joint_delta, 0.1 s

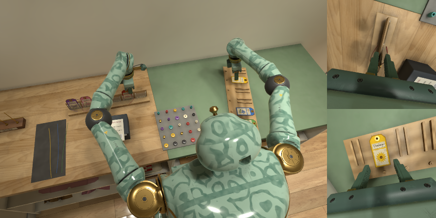R joints 110 32 -107 47 125 -113 159, 654 -403 69, -10 -30 -95, -95 31 0, 59. L joints 111 25 -95 58 -119 110 -94, 661 209 109, 0 0 -100, -100 3 0, 15. Torso joints 205. Base. Camera 28 221 964, 48 -15 -86, -26 -97 2

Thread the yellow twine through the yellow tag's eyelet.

L526496494494505524485500 B500500500
